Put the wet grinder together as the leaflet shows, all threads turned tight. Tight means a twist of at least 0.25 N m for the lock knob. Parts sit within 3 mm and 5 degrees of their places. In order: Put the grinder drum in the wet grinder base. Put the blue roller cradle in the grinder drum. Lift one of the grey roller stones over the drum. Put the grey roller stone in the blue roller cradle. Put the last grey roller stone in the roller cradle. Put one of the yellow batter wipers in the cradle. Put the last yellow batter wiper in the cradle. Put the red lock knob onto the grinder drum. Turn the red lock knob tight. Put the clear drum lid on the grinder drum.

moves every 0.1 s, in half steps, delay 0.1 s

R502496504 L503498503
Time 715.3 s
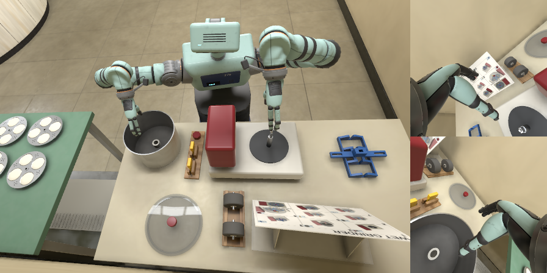C558 R411678378500600500506500400081t513490603i518589604m503590605e360672443 L531645354500600500494500600080t513510603i518411604m503410605e585640411

B498505497
B493516490
R506494505 B486530481
B482541475
B480546472
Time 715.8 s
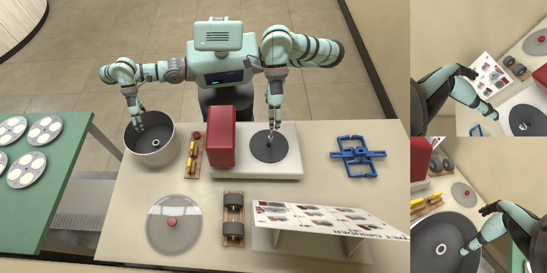C558 R418677391500600500500500400081t513490603i518589604m503590605e370671456 L537645360500600500500500600080t513510603i518411604m503410605e593640413

B480544472
B483537476
B489526484
L489498498 B495511493
hold
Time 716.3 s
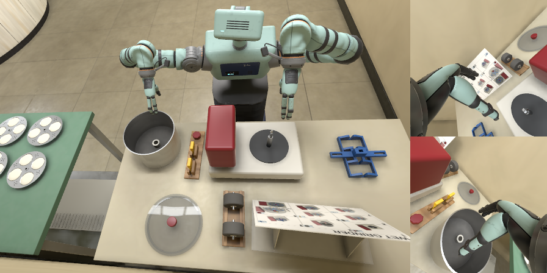C558 R426677403500600500494500400081t513490603i518589604m503590605e384672473 L543645364500600500506500600080t513510603i518411604m503410605e602640413

hold
hold
hold
hold
hold
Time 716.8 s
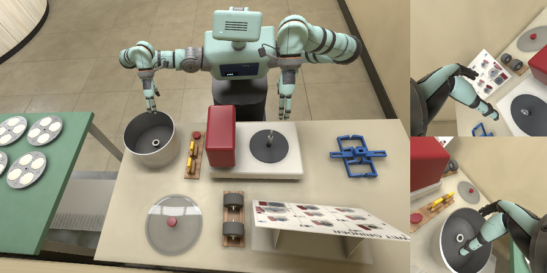C558 R425677403500600500494500400081t513490603i518589604m503590605e383672473 L542645364500600500506500600080t513510603i518411604m503410605e602640413

hold
hold
hold
R502494504
R503482505e502482507 L503482508e501480511
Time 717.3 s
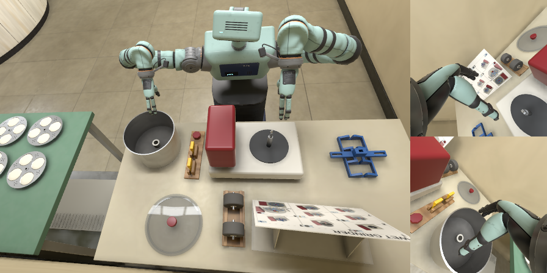C558 R425677403500600500494500400081t513490603i518589604m503590605e383672473 L542645364500600500506500600080t513510603i518411604m503410605e602640413

R503464508497500500500e502456515 L502462510497500500500e501452525
R502448510e504434525 L503446511e500436530
R502444510e507422525 L503442511e496436526
R503446505e510420522 L503446503e491444519
R501454499e508424521 L502456494e491452513
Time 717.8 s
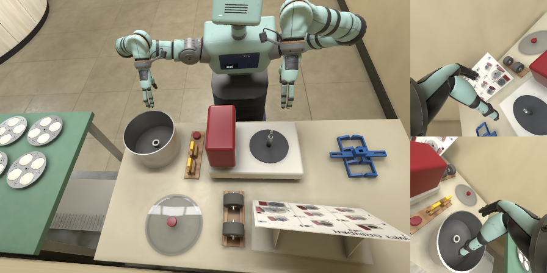C558 R425664404500600499494499400081t513490603i518589604m503590605e385655479 L542631366500600499507501600080t513510603i518411604m503410605e601623421

R501462496e508428521 L502468491e494458510
R501472496500500500500e507434519 L501476496501500501500e498462509
R501488499e505452512 L503490497e500476503
R501498501500500500500e503478505 L503500497500500500500
Re501498499
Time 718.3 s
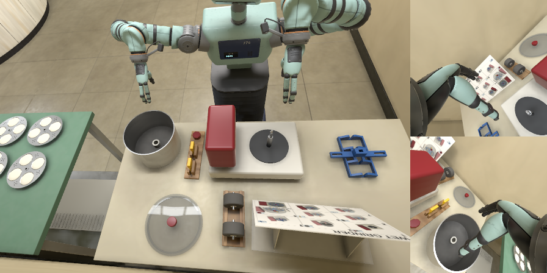C558 R425659403500600500494500400081t513490603i518589604m503590605e386641484 L542627364500600500506500600080t513510603i518411604m503410605e601615423

hold
hold
hold
L503494508 B499496493
B498488478
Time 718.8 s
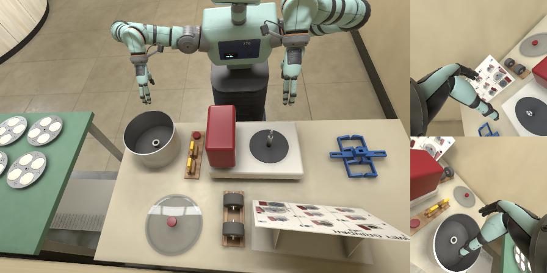C558 R424659404500600500493500400081t513490603i518589604m503590605e385642485 L541627364500600500507500600080t513510603i518411604m503410605e600615423

B497481464
B497478460
B498482469
B499492485
hold
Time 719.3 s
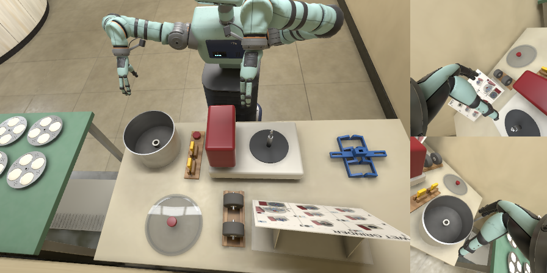C558 R401660418502600500482500402081t513490603i518589604m503590605e375641502 L512627365501600500518500598080t513510603i518411604m503410605e581615416

R524488497
hold
hold
hold
hold
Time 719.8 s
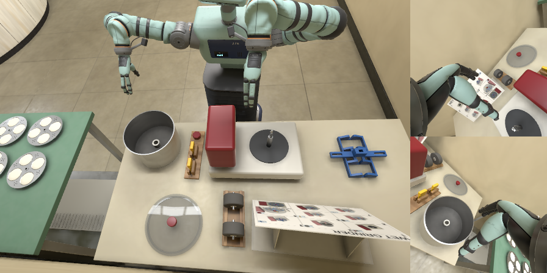C558 R404659417500600500482500402081t513490603i518589604m503590605e375641502 L515627364500600500518500598080t513510603i518411604m503410605e581615416

hold
hold
hold
R481506497500488503500t500502501i500498501m500497500 L469514505498510496500t500498501i500502501m500503500
R457518491502476507500t500508501i500492501m500492500 L434532505498520490500t500492501i500508501m500508500
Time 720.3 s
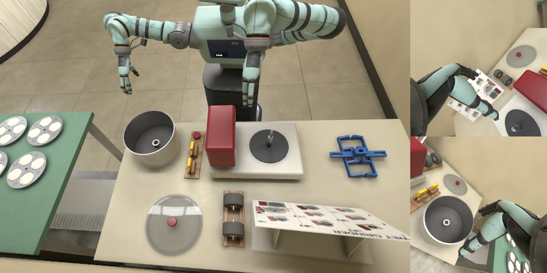C558 R403660416499600500486500401081t513490603i518589604m503589605e375643502 L513629364502600499521500598080t513510603i518411604m503411605e579615415

R443526486500470508500t500511501i500489501m500488500 L412542505497524489500t500489501i500511501m500512500
R440526484499468510500t500512500i500488500m500488500 L405546507495526488500t500488500i500512500m500512500
R442524483499466513500t500512500i500489500m500488500 L406548513494528486500t500488500i500511500m500512500
R448524483498464514500t500512500i500489500m500488500 L407548517492530488500t500488500i500511500m500512500
R454522483496464513500t500514500i500488500m500488500 L409550521492530488500t500486500i500512500m500512500
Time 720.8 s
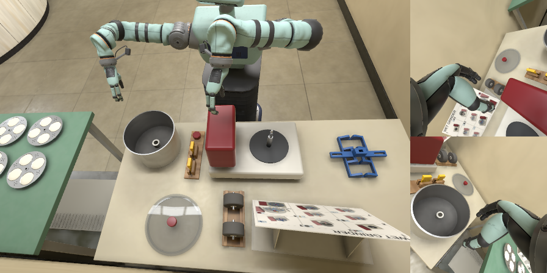C558 R386668411490599498517500402051t513507605i518571606m503571605e372652501 L487642366514599493546500589051t513493605i518429606m503429605e561620409

R459520480496466513500t500513500i500489500m500488500 L411552525492530488500t500487500i500511500m500512500
R465522477495466512500t500511500m500490500 L413552532491530489500t500492500i500508500m500508500
R470520476495464512500t500506499i500495499m500497499e495530469 L414550539490530491500t500494499i500505499m500503499
R477518474495464512500t500499500i500497500m500498500e495538461 L416550546490530491500t500501500i500502500m500502500
R484516473494466510500t500500499e499544456 L421550550490530491500t500500499i500502500m500501500
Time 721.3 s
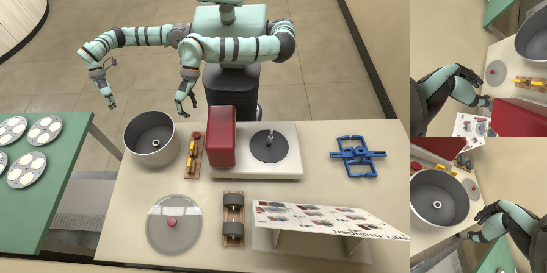C558 R375675402481598489552500415027t513520604i518559605m503559605e371658494 L460659376522595478571500570028t513481604i518441605m504440605e542627408

R491514471492466509500t501510497i500493498m500495499 L425550557490530491500t501490497i500508498m500504499
R498512469492464509500t500501500i500498500m500498500 L429550562488530492500t500499500i500502500m500502500
R504514466492464509500t500503500i500497500m500498500 L434560562487530494500t500497500i500503500m500502500
R509512463491466510500t501509498i500493498m500497499 L439566556487532494500t501489498i500508498m500505499
R512512465492466509500t500500501i500499500m500499500 L450578550487532494500t500501500i500501500m500501500
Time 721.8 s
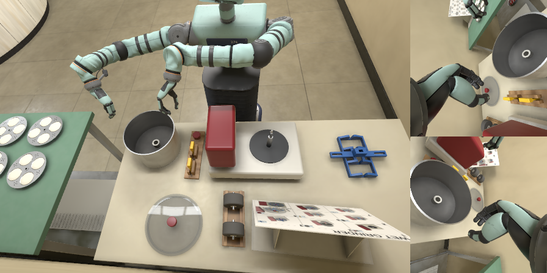C558 R374679393479595476576500435017t513525603i518553605m504556605e373668481 L442674390522590462587500549017t513475603i518447605m504444605e527635411

R511514470491466508500t500496501i500504500m500501500 L463588542484532494500t499503502i500496501m500499501
R510518474489466506500t499493502i500506502 L478596528484532494500t499507502
R510520480489466506500 L491596516487530496500
R508524485490464505500 L499580510490524499500
R505528491489464503500 L503558505493516499500
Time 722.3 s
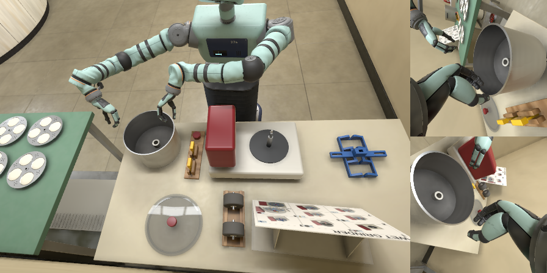C558 R377687385487591460595500468023t513522605i518557606m503557605e376675471 L435701396512582445598500522022t513478605i518443605m504443606e524651409

R504530496489466503500 L503530503496508499500
R501532501489466503500
R500534503489466503500
R500536503489466501500
R500536503489466501500
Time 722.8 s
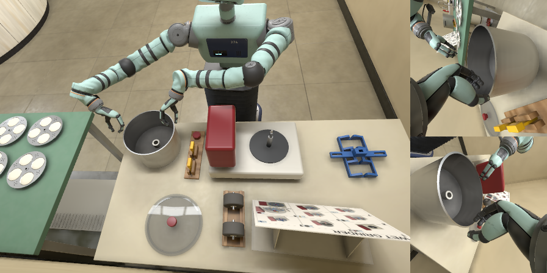C558 R377696384499586448600499498023t513522605i518557606m503557605e379681467 L435703396511582444598500520022t513478605i518443605m504443606e524653409

R500534503490468502500
R503528503492474500500
R503520503494480500500e507512480
R502510504497490500500e505508486
L503496500
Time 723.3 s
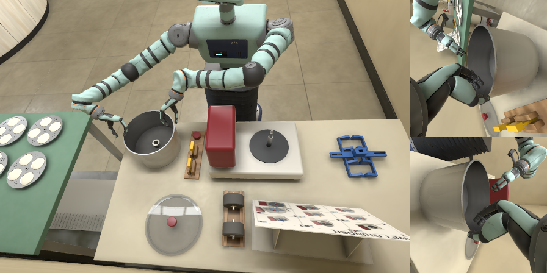C558 R377704384512582443598500520023t513522605i518557606m503557605e381685464 L435703396511582444598500520022t513478604i518443605m504443606e524654408

hold
hold
hold
hold
R503494503 L503496500
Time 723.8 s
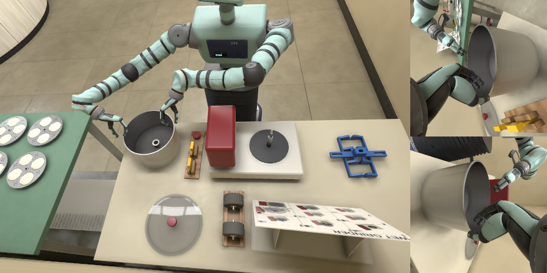C558 R377704384511582443598500520023t513522605i518557606m503557605e381685464 L435703396511582444598500520022t513478605i518443605m504443606e524654408

R503492503 L504494501
hold
hold
hold
R504522501t500506500i500494500m500496501 L501522501t500494500i500506500m500506500
R504550501 L504550501
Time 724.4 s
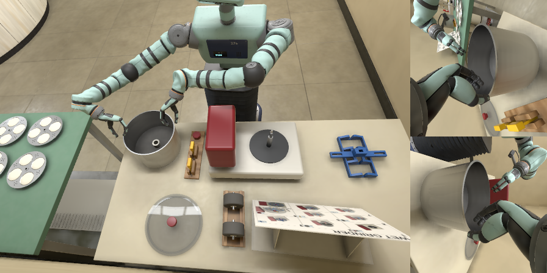C558 R377705384511582443598500520021t513523605i518556606m503556605e382686464 L435705396511582444598500520021t513477605i518444606m504444606e524655408

R504558501t500506500i500493500m500495500 L504558501i500506500m500506500e494534500
R503552503t500505500i500493500m500494500 L501554501t500495500i500506500m500506500
R503536503t500505500i500493500m500494500 L503538503t500496500i500506500m500506500
R503520503t500505500i500493500m500494500 L503520503t500496500i500506500m500506500
R503508503501500501500t500505500i500498499m500499499 L503508503t500495500i500507499m500506499
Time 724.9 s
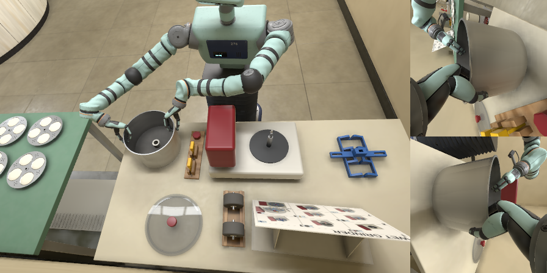C558 R377718384511582443598500520006t513530605i518548606m503549606e384692464 L436718396512582444598500520005t513470605i518453606m504453606e524662408

Rt500505500m500500499 Lt500497500
Rt500502499i500494498m500497499 Lt501490496i499507497m500504497
Rt501512495i499487496m500493498 Lt503480491i499513494m500507496
Rt503521489i498480492m500489496 L503498503t504472484i498517490m501509494
Rt503526486i497477489m501488495 Lt504473486i497516491
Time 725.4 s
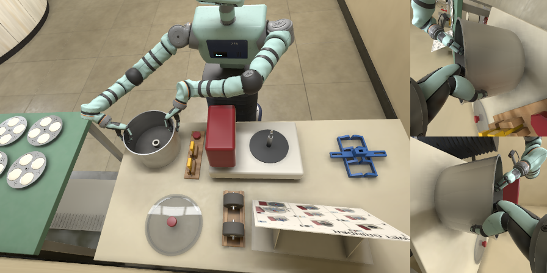C558 R377719384511582444598500520000t513535604i518546606m503548606e384692464 L436719395511582444598500520000t513468604i521458605m503456605e524663408

Rm501489494
hold
hold
R492494500t504525486 L510496506
R482494500 L520496507
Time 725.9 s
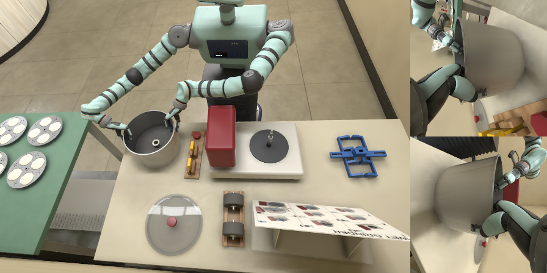C558 R377719384512582444598500520000t513537603i519546607m503548606e384692464 L436719396511582444598500520000t513465603i519456605m505454605e524663408

R477496498t503523488i497476488m501488494 L523496507t504477488i497519490m499512494
R477494498 L526496507
R480482501 L520486505
R483466501 L516472501t502487492m499520491
R486440506499504501500 L515444498500502500500
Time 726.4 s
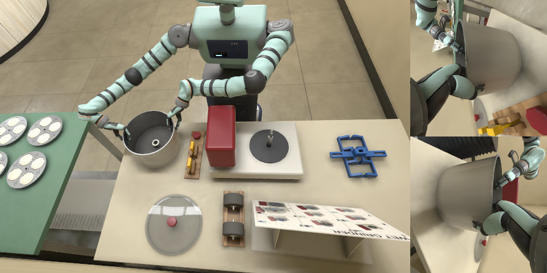C558 R374717382511583445598500520000t514544601i519554608m504556608e384690462 L438716396511582444598500519000t515454599i519445608m504443609e526661407

R490410515497508500500 L520418499499506501500
R493390523497510500500 L524398500497508500500e525442493
R493384523499510501500 L522390496497510500500e525438496
R490386520500510500500 L519390493499510501500
R488388516499510499500 L518392489500510500500
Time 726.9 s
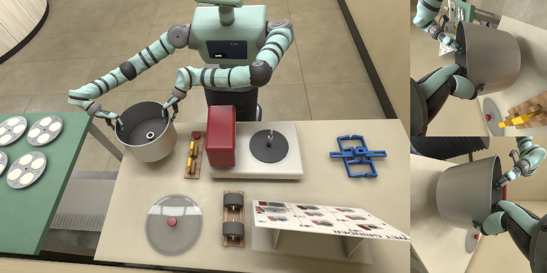C558 R374693386506582443599501512000t514544601i519554608m504556608e379680466 L439693394506582443599500511000t515454599i519444608m504443609e532647406

R490388518499512499500 L516390488500510500500
R490386520500512500500 L518388489499510501500
R493384523500510500500 L522386490496510502500
R498386523499512499500 L526388489496510502500
R515394522499514499500 L540394485499510501500
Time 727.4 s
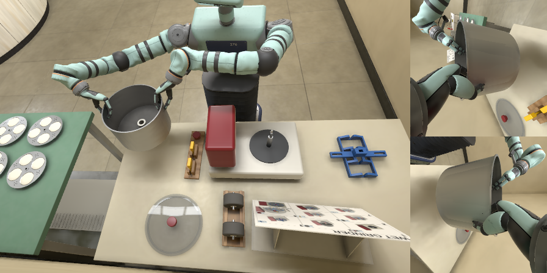C558 R374666388501582443600500502000t514544601i519554608m504556608e376665468 L439667390501582443600500501000t515454599i519444608m504443609e536635407

R534406519499514499500 L560406481499512501500
R558426517499514499500 L584426475499512501500
R577446515500512500500 L602448473499512501500
R589466512500512500500 L610466472497510500500
R591480509499512499500 L613480475497508500500
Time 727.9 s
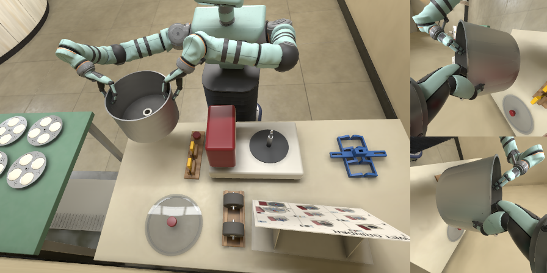C558 R396652390492583444599501488000t514544601i519554608m504556608e375661470 L461652383493582444599500487000t516454599i519444608m503443609e555633404

R590484510497510497500 L613486475499508501500
R590486510499510499500 L613486475499508501500
R591486509499510499500e510502474 L613486475499508499500
R593484510499510499500e512500468 L613486475499510499500
R593484510499510499500 L613486475499510499500
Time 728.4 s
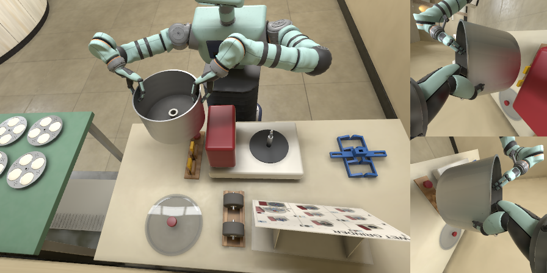C558 R421652390487583445598501479000t514544601i519554608m504556608e377661466 L484652377487582445598500478000t516454599i519444608m503443609e580639403

R593484507497510500500 L613486475499508499500
R593484507496510499500 L612486474499508501500e581516529
R594484509497510497500 L612486474499508501500e576516532
R595486510499510499500 L613486475497508500500
R595486510499510499500 L613488475499508499500
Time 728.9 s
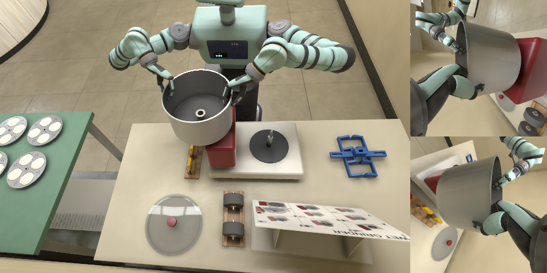C558 R448652390482582446595501469000t514544601i519554608m504556608e385655453 L510652370481582446595501468000t516454599i519444608m503443609e601645411

R594486509497510497500e548480441 L612488474499508499500
R594484509497510497500e556476440 L609486474497508500500
R594484509499510499500e561470444 L609486474499508499500
R593484510496510499500e566466449 L608486475500508500500
R593486510496510499500e575468452 L606488477497508500500
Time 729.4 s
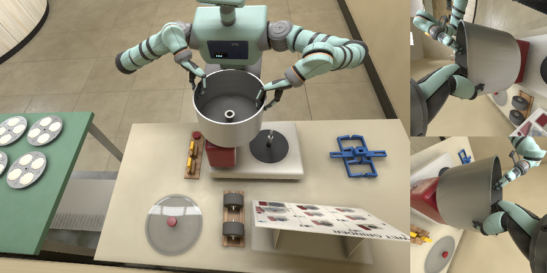C558 R477653390476582448592501460000t514544601i519554608m504556608e402646436 L537652364476582449591501459000t516454599i519444608m503443609e613648420

R593484510497510497500 L606486477497508500500
R594484512497510497500 L606486477499506499500
R593486510497510497500 L606488477499506499500
R590492510497510497500 L601494477499508499500e498514496
R580502512497510497500 L591502479499508499500e486540477
